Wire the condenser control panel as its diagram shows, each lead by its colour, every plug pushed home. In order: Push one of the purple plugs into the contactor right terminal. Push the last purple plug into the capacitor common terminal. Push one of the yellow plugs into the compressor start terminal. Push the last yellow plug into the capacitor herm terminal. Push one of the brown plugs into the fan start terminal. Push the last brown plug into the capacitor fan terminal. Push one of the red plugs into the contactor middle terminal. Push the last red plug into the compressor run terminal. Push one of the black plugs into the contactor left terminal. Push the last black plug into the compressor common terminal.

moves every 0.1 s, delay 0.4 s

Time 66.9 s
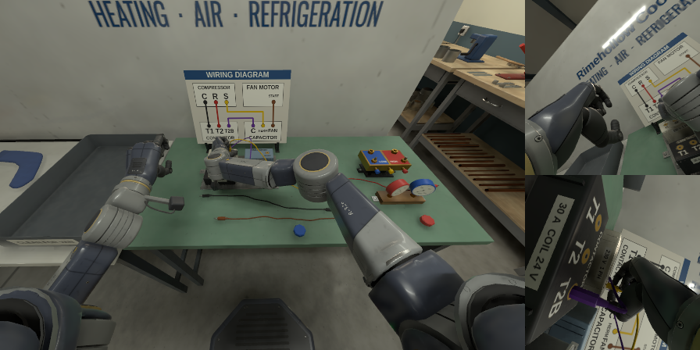C548 R467621397551545573418500557002t518535606i518560608m506544574r490540566l479539559e530571314 L432582345497558581501581442016t517475606i517432608m506456574r490460566l479461560e391608231

Rt501511495i502487494m500500497r500500497l500500498
Rt501512493i502486492m500500497r500500497l500500498
Ri503486492m500500497r500501497l500501498
R502500498500500501500t502519487i503480485m500500497
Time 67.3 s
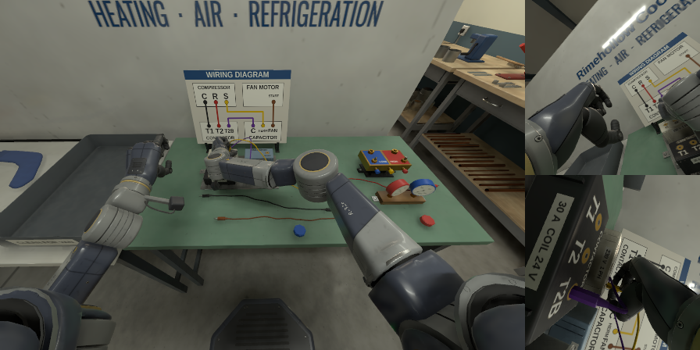C548 R467621397551545573418500558000t518537605i518558607m506544569r490540562l479539555e530571314 L432582345497558581501581442016t517475606i517432608m506456574r490460566l479461560e391608231

R502502498501500501500t504525482i505475480m500501498l500501499
R502504498501500502500r499501499l500501499
R502506497501500502500t504525482i506474480m500501499
R502509497501500502500t504525482r500501499l500501499
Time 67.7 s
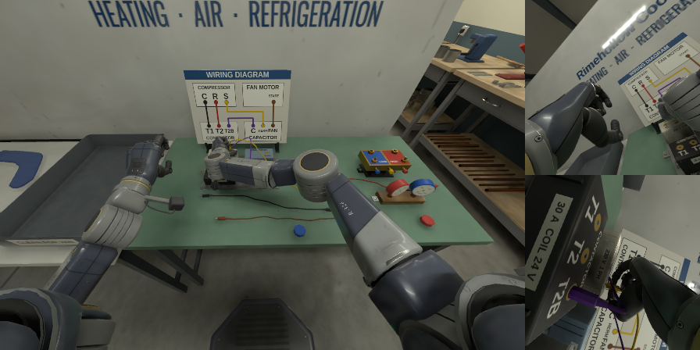C548 R467621397551545573418500558000t518537605i520558608m506544565r490540558l479540553e530571314 L432582345497558581501581442016t517475606i517432608m506456574r490460566l479461560e391608231

R502512497r500501499
R502514497500500501500
R502515497500500501500
R502516497
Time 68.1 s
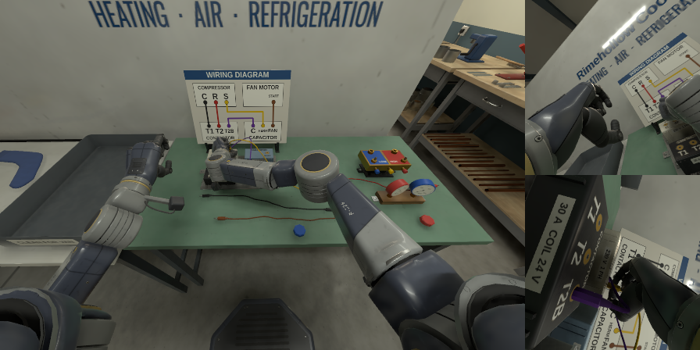C548 R468621398550545573418497558000t517538604i518558607m506545563r490541557l478541552e531572314 L432582345497558581501581442016t517475606i517432608m506456574r490460566l479461560e391608231

R503515497500500500500
R502510497499499499500
R501503499496499496500e497495500
R500499499496500496500
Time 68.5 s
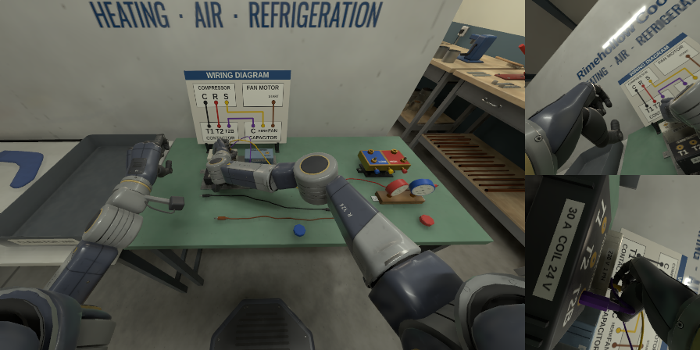C548 R467623398550545574419494558000t514539603i518559607m506545563r490542556l478542551e530573314 L432582345497558581501582442016t517475606i517432608m506456574r490460566l479461560e391608232

hold
hold
R502500499t506523484i506474481r500501499
R503500499500500500500t506519488i505476485m500500499
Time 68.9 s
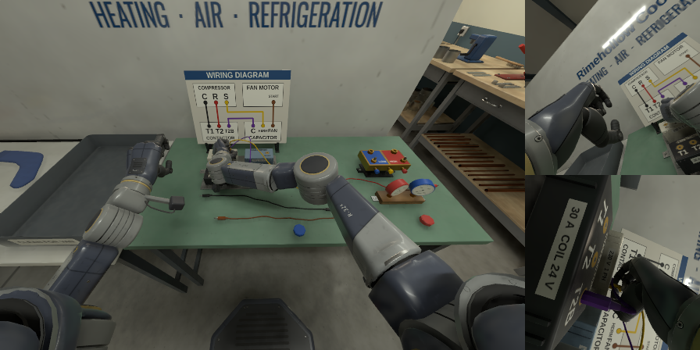C548 R467623398550546574418496558000t514540603i518559607m506545563r490542556l478542551e530572314 L432582346497558581501581442016t517475606i517432608m506456574r490460566l479461560e391608232

R504499499t505515491i504480488m500500498l500501499
Rt504512494i503483491m500501498r500501498
R503498499t503508497i502487494m500501498l500501498
R503497499t502503499i501491496l500500499
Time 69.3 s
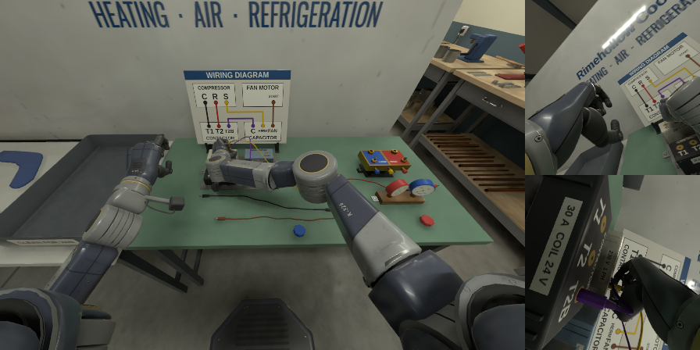C548 R467623397551546573418498558000t515539604i518559607m506545563r490543556l478542551e530572314 L432582345497558581501581442016t517475606i517432608m506456574r490460566l479461560e392608231

R504497500t502502500i501493497m500499501r499500500
R504497500t502502500m500499502r500500501l501499501
Rt502501500i501494498m500499503r500500502l501499502
Ri501495498m500499503r500499503l501499503
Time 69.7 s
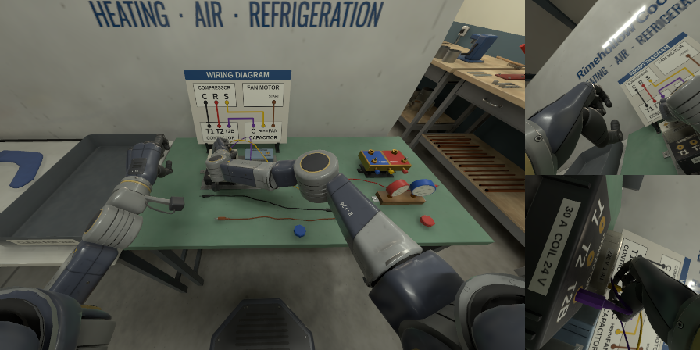C548 R468623397550546573418498558000t516538605i518559608m506546560r490543554l478543549e531571314 L432582345497558581501581442016t517475606i517432608m506456574r490460566l479461560e392608231

Rt501501500m500499503r500499502l500499501 L501500498t499501500i499499500
R503497498t500498500i500498498m500499504r500500503l500500502 L497504495497498500500
R501497496t500493502i499504499m500500506r500499504l500499503 L492508493493495499500t500501500i500499500
R497496491t500490502i499507499m500500506r500498507l501499504 L489513492491494499500
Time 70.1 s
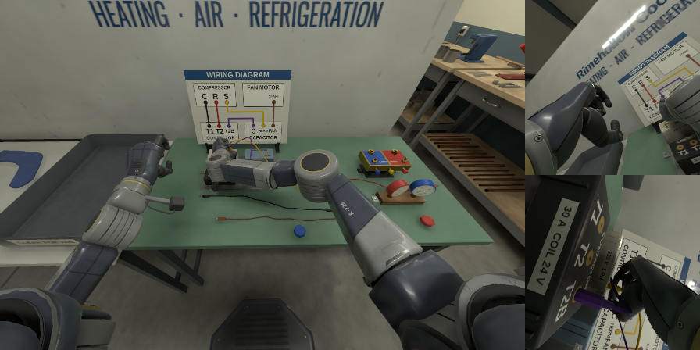C548 R468623397551546573418498558001t517537605i518559609m506545563r490543555l478542550e531571314 L433582345497558581501581442016t517475606i517432608m506456574r490460566l479461560e392608231

R492493485t500491502i499507499m500500506r500498506 L491517493489495499500
R487488479t500493499m500500505r500499505l500500502 L496520495486497499500e486485509
R487481477499500501500r500500502l500500502 L504522497485499498500e486485517
R505462483493500503500r500500501 L519523501485502497500e489489529
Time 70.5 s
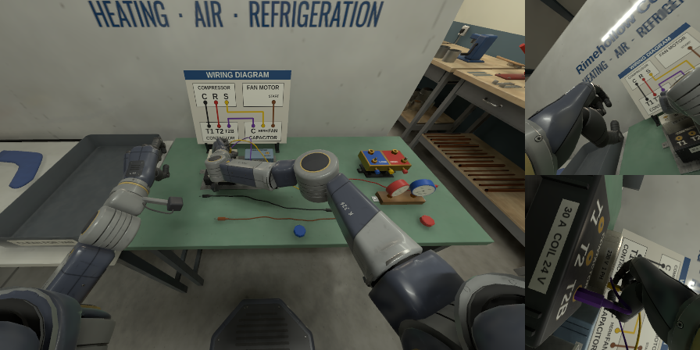C548 R468622396551546573419498558006t517532607i518563608m506544569r490542560l478541554e531571313 L430586343494564577505577437017t517476606i517431608m506456574r490460566l479461560e391607230

R528446490487499505500t500501500i500499500l500500502 L534522504485506496500e493491541
R546445492483498506500 L551520507484510496500e497493554
R556453490481496507500t500502500e567470504 L562517507484512495500e504493563
R561461489481494509500t500501500l500499501e573479496 L566513507485513495500e511491566
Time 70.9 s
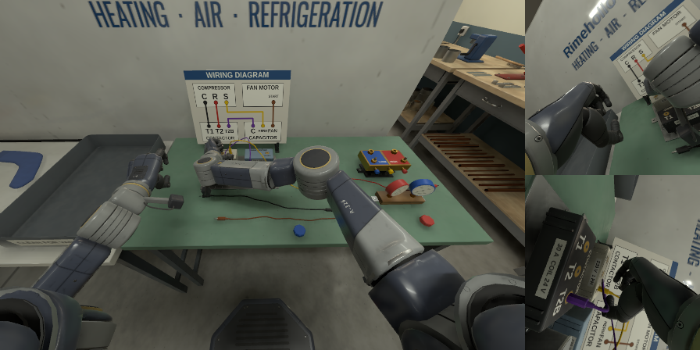C548 R463616388550548572418499558017t517524606i517569608m506544574r490540566l478540557e530569314 L429596341493578562509562422017t517476606i517431608m506456574r490460566l479461560e386602233

R564468486483493510500l501499501e575489487 L567509508486515495500e518489565
R566474484488491511500e577500478 L567507508486515495500e524488561
R568479483493490512500e577510468 L567505508486515495500e529487556
R570484482498491513500e574520458 L569504508486515494500e535488551
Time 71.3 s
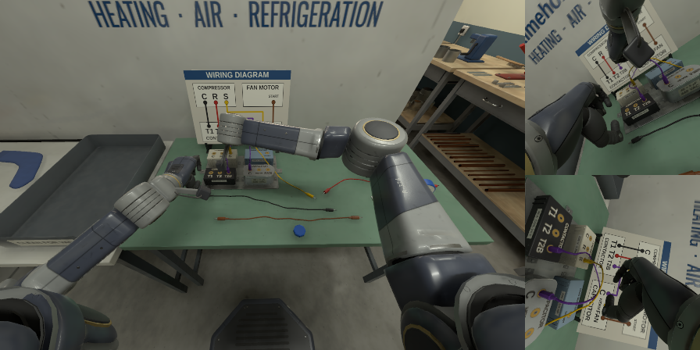C548 R482594383541569559415504553016t517525606i517568608m506544575r490540566l478540558e554555318 L452605344507591541500541409017t517476606i517431608m506456574r490460566l479461560e385599256

R570488481503492513500e568529449 L569505509486515494500e539490545
R570492480508494512500e559537440 L568506509487515493500e542492538
R569495479512497511500e548542433 L567507509488514492500e544496531
R566497478515501509500e535544430 L565510510490512491500e546499525
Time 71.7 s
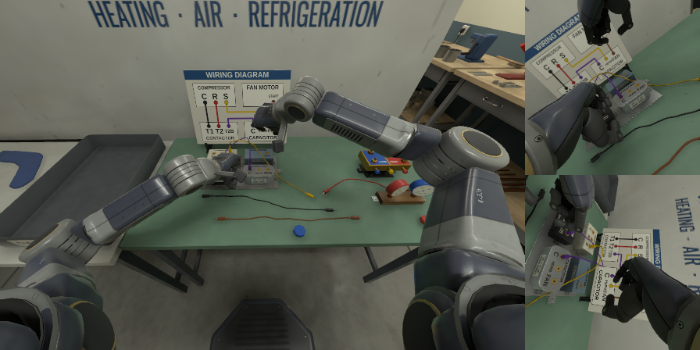C548 R510584376520583552409497540015t517526606i517568608m506544575r490540566l479539559e588554308 L483609347521596516480520404017t517476606i517431608m506456574r490460566l479461560e395593283

R562498479516505507500e522545430 L563515510492510491500e546502519
R553500481515507504500e509540439 L556519509494508492500e544505513
R541500484513507502500e501532451 L546520507496506494500e538506507
R521500490507504501500 L525514503498503496500e522504503
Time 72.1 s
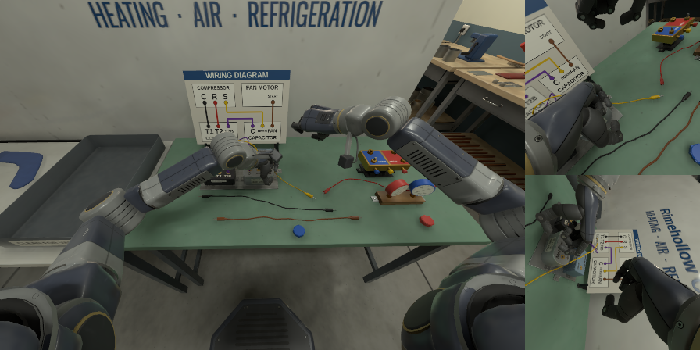C548 R539581367502576565408475531015t517526606i517568608m506544575r490540566l479539559e614569282 L513612350532594490460504408017t517476606i517431608m506456574r490460566l479461560e414589301

R505500497 L506506501
R498500500500501500500
L497500500
L499499499501500500500
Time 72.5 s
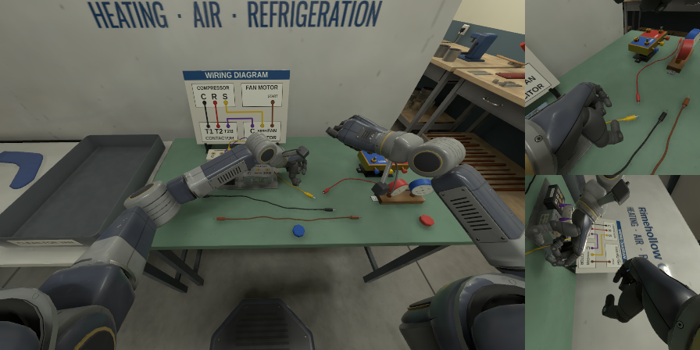C548 R560581360504561579413463533015t517526606i517568608m506544575r490540566l479539559e619587254 L537619353539589476450499413017t517476606i517431608m506456574r490460566l479461560e433590307

hold
hold
hold
R498499499 L498499500
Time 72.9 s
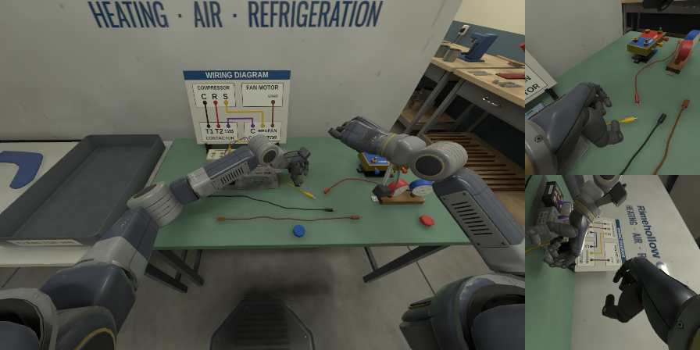C548 R561581360505561579413463534015t517526606i517568608m506544575r490540566l479539559e620588252 L538620353540589477450500413017t517476606i517431608m506456574r490460566l479461560e434591307

L498499500
hold
hold
L508513494500502500500
L517526489500505500500
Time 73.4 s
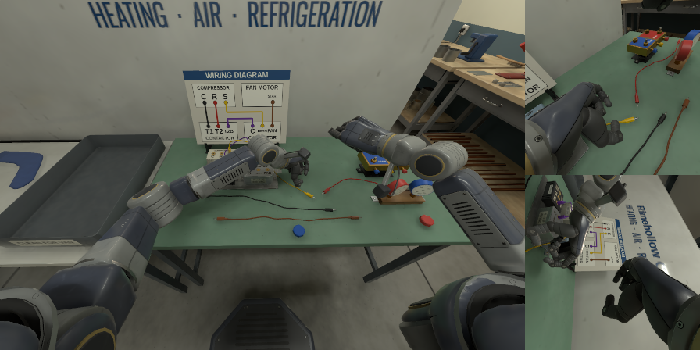C548 R561581360505561579414463534015t517526606i517568608m506544575r490540566l479539559e619588252 L537620353539589477450500413017t517476606i517431608m506456574r490460566l479461560e434591307

R499499499 L520532488500506500500
L518529489500505500500
L511518493
hold
